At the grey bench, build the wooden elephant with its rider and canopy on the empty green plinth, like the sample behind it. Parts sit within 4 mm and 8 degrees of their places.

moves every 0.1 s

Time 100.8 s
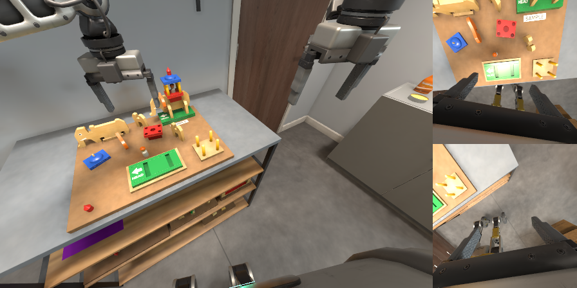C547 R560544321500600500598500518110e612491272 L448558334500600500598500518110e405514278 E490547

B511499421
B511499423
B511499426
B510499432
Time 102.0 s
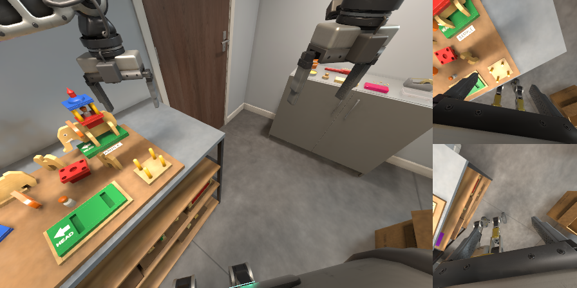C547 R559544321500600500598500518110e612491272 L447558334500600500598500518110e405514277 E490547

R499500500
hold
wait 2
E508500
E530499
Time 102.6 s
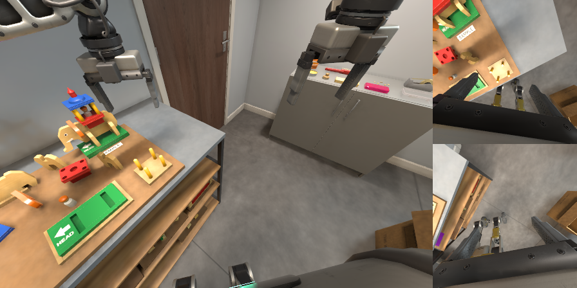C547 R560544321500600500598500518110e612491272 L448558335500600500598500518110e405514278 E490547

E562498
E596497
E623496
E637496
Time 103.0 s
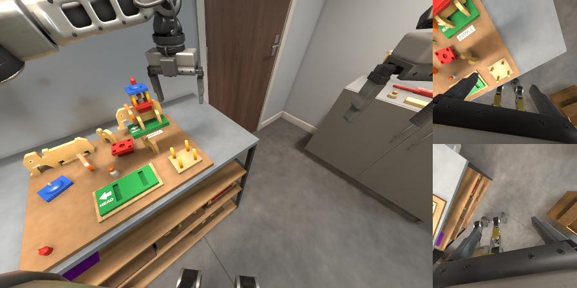C546 R587544298500600500599500484110e621491234 L486558347500600500599500484110e426514308 E509546

E635496
E618496
E587497
E551498
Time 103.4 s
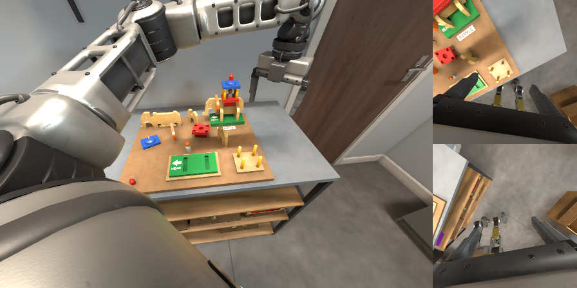C545 R611545246500600500578500437110e608492174 L548558340500600500578500437110e477514336 E539545

hold
hold
hold
hold
hold
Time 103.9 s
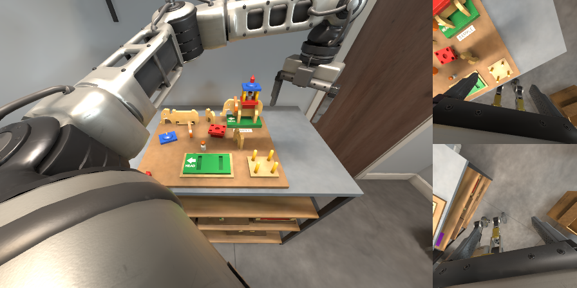C545 R612545238500600500572500431110e603492166 L557558336500600500572500431110e486514337 E544545

hold
L493506506500494500460
L485513512500487500460
L478519517500481500460
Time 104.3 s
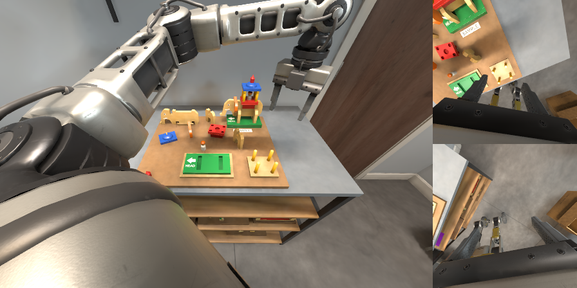C545 R612545238500600500572500431110e603492166 L553562339500600500580500440066e483516339 E544545

L475521520500477500466
L474522521500474500500
L474523521500472500500
L475524520500471500500
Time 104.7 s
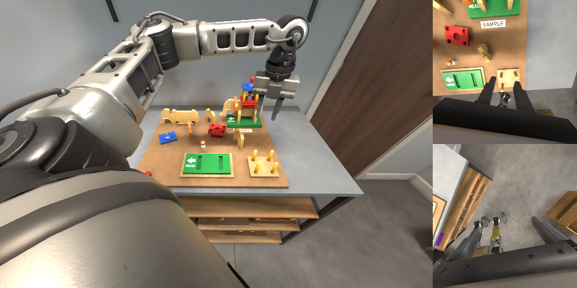C545 R612545238500600500572500431110e603492166 L542572348500600500597500475038e472520341 E544545

L475524520500472500500
L476524520500472500500
L476525519500473500500
L478525517500476500500
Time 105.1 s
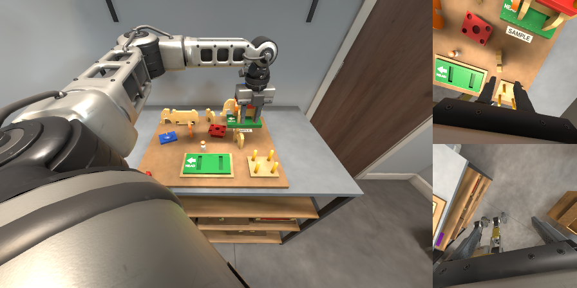C545 R612545238500600500572500431110e603492166 L532582356500600500599500515038e462525342 E544545

L481524515500479500500e486507500
L487521511500484500500e492505500
L492517506500489500500e496505500
L496510503500494500500e498504500
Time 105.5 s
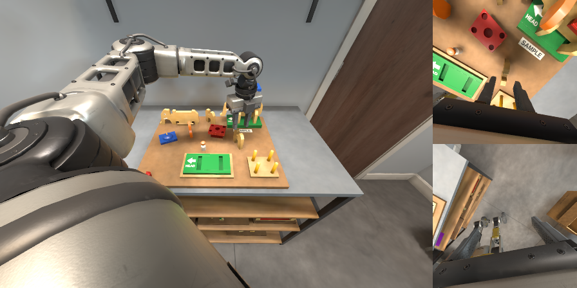C545 R612545238500600500572500431110e603492166 L527591360500600500593500536038e457528342 E544545

Le500499500
hold
hold
L501511499
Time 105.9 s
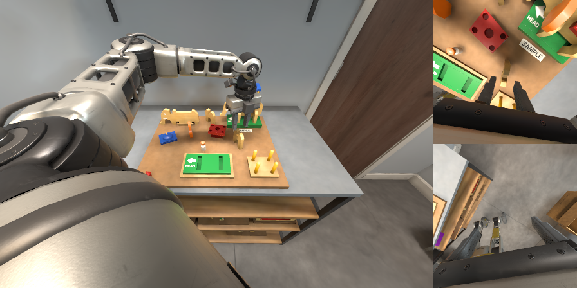C545 R612545238500600500572500431110e603492166 L527591360500600500593500537038e457528342 E544545

L501522499
L500527499
L500525500
L500519500
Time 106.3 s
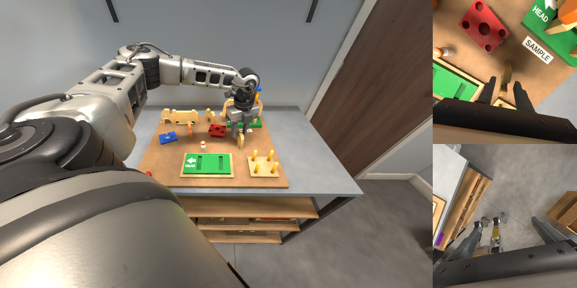C545 R612545238500600500572500431110e603492166 L527601360500600500593500537038e458532342 E544545

L500513500
hold
L500502500
hold
L500500500501500500462
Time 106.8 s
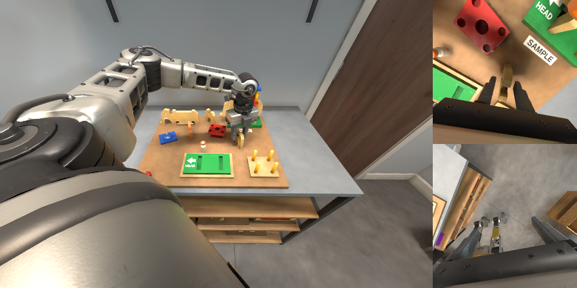C545 R612545238500600500572500431110e603492166 L527604360500600500593500537038e459533342 E544545

hold
L500500500500500500500
hold
hold
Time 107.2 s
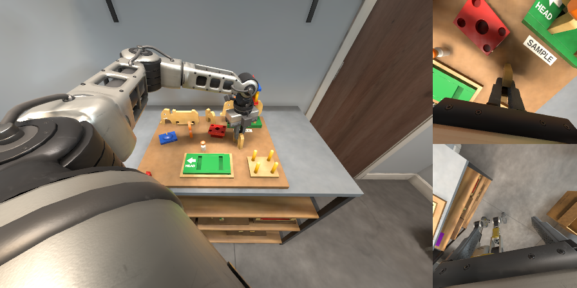C545 R612545238500600500572500431110e603492166 L527604360500600500593500537014e459533342 E544545

hold
L497489496500502499500
L493479490501505499500
L484476478501509497500
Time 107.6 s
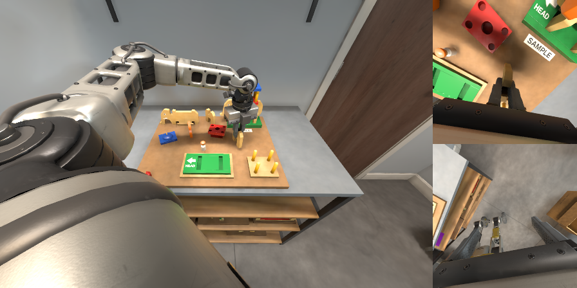C545 R612545238500600500572500431110e603492166 L525599357502600501595498532014e456531342 E544545

L476481467501512496500
L471487461501514495500
L471492460500515495500
L473497461500514495500
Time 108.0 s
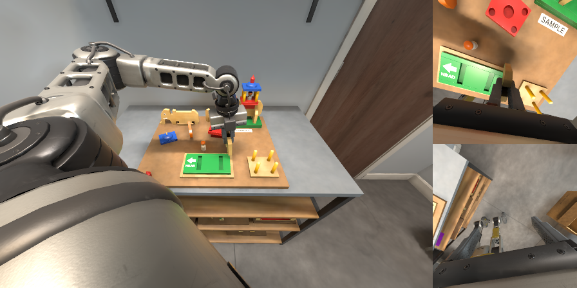C545 R612545238500600500572500431110e603492166 L513594341510600502599490512014e438531337 E544545

L475502465500513496500
L481508474499510497500
L489511484499506498500
L496508493
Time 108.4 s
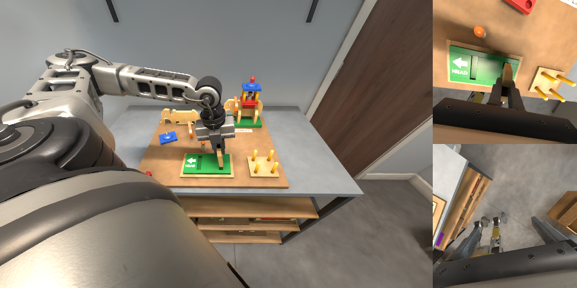C545 R612545238500600500572500431110e603492166 L506597331514599500599486500014e428533332 E544545

hold
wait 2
L500502500
L501504500501500500500
L501506500
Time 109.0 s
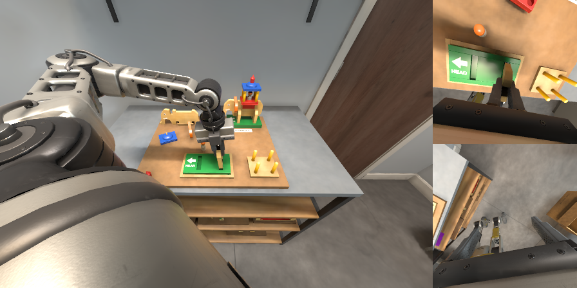C545 R612545238500600500572500431110e603492166 L507598331514599500599486500014e427533332 E544545

L500505500
L499504500
hold
L499501500
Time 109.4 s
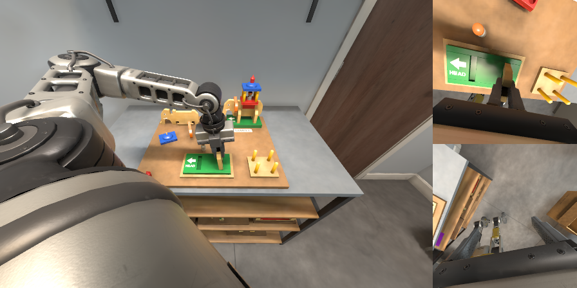C545 R612545238500600500572500431110e603492166 L507599331514599501599486500014e428533332 E544545

L498500500
L499501500500500501500
L501502500500500504500
L502503500500500507500
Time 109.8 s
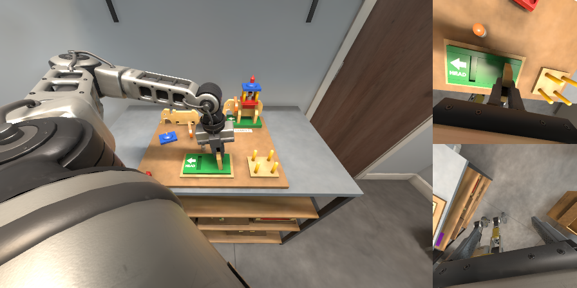C545 R612545238500600500572500431110e603492166 L506600331512599501599488500014e429533333 E544545

L503504500500500507500
Re500500501 L503503500500500507500e518496509
L503503500500500506500
L503502500500500504500
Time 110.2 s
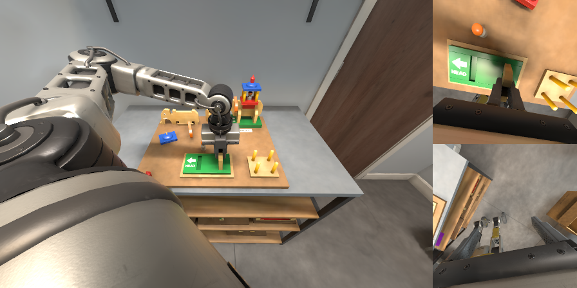C545 R612545238500600500572500431110e603492166 L508601331502600501600498499014e436532336 E544545

L501503500500500502500
hold
hold
L500500500
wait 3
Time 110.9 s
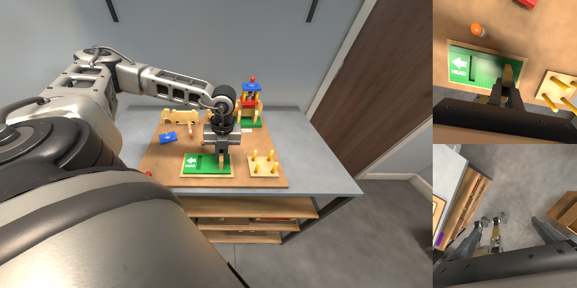C545 R612545238500600500572500431110e603492166 L508602331500600501600500500014e438532337 E544545

L500500500500500500514
hold
hold
hold
L500496500
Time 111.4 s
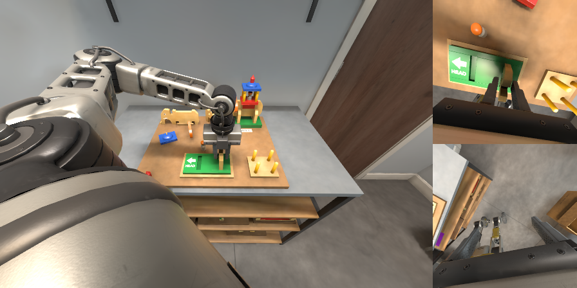C545 R612545238500600500572500431110e603492166 L508602331500600501600500500028e438532337 E544545

L500484500
L499472505500499500500
L497469519500495500500
L494474535500490500500
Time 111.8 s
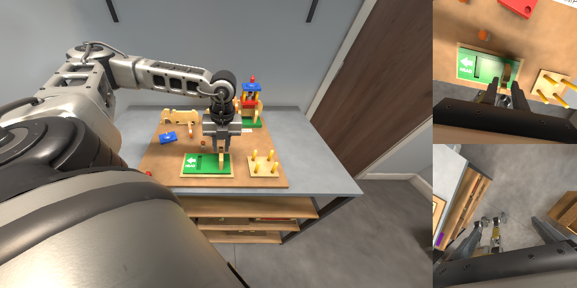C545 R612545238500600500572500431110e603492166 L507592334500600501600500503028e436530336 E544545

L491483547500487500500
L491490553500485500510
L491494555500484500500
L491496554500483500500
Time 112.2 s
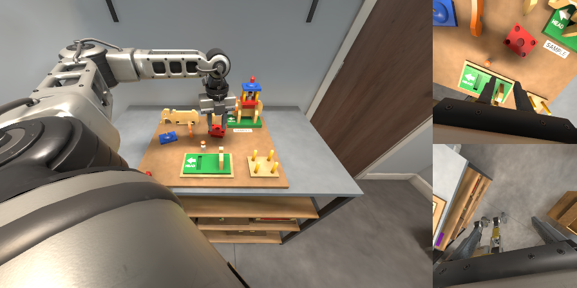C545 R612545238500600500572500431110e603492166 L504587356500600500597500524038e434529336 E544545

L490498554500483500500
L491500555501483500500e515496506
L491502555501483500500e520496508
L491503554501484500500e524498509
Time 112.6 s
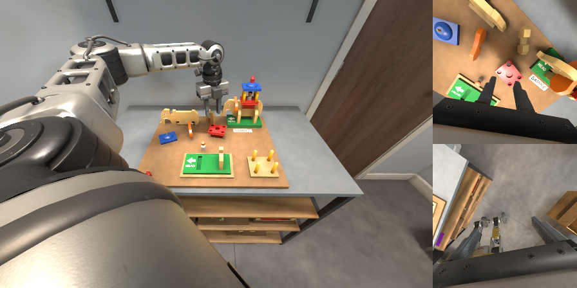C545 R612545238500600500572500431110e603492166 L500586379500600500588500547038e440529338 E544545

L491506551500486500500
L492508545501488500500
L495510533501491500500
L497510521501495501500
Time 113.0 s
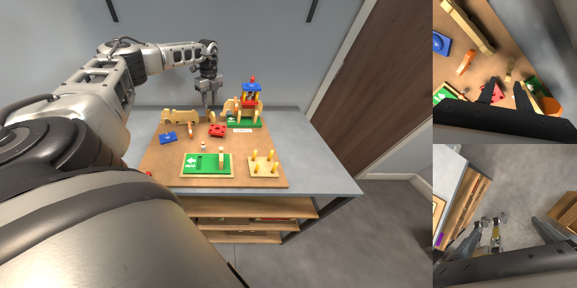C545 R612545238500600500572500431110e603492166 L496588396500600499579500561038e451530341 E544545

L499507510501498501500
L500503503
hold
hold
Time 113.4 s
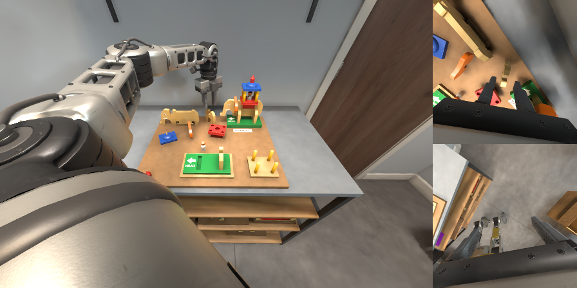C545 R612545238500600500572500431110e603492166 L496591399500600500577500564038e453530341 E544545

L501511500
L502521499
L501527499
L501525500
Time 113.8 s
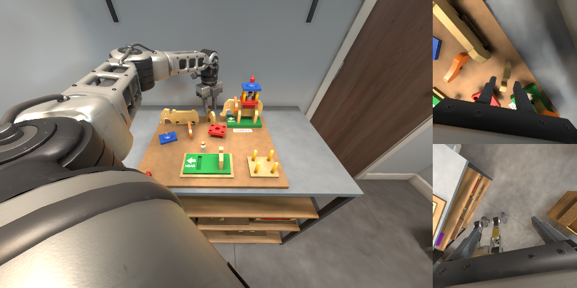C545 R612545238500600500572500431110e603492166 L496596399500600500577500564038e454533342 E544545

L500519500
L500513500
L500507500
hold
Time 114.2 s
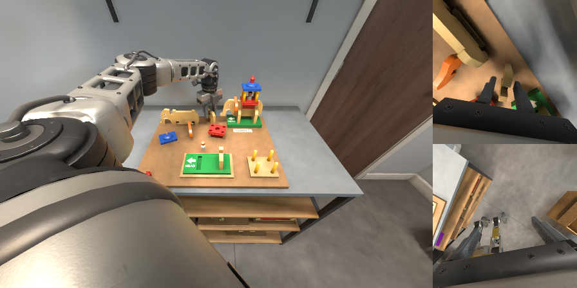C545 R612545238500600500572500431110e603492166 L496604399500600500577500564038e455536342 E544545

hold
L500499500500500500462
L500500500
hold
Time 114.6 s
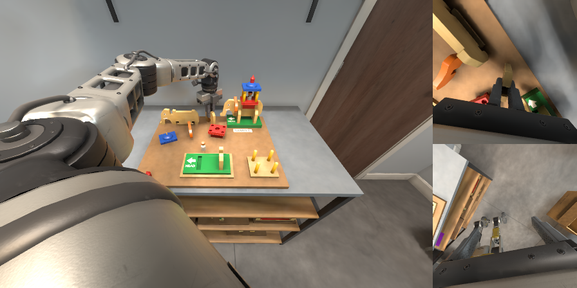C545 R612545238500600500572500431110e603492166 L496604399500600500577500564013e455536342 E544545

hold
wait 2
L500488499500501499500
L500474495500504499500
L498464485501507499500
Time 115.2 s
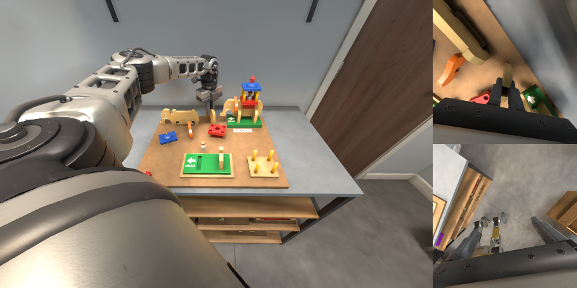C545 R612545238500600500572500431110e603492166 L496599398501600500579499562014e453534341 E544545

L496463474501510499500
L494468464501511498500
L493476457501512497500
L493484452501513497500
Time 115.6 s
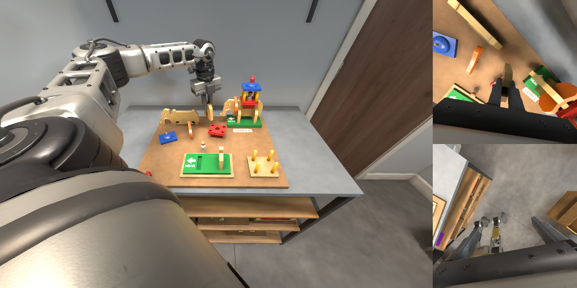C545 R612545238500600500572500431110e603492166 L494587387503600502586496550014e437530337 E544545

L493489450500513498500
L493494450500513498500
L493499449500514498500
L493503449500514497500
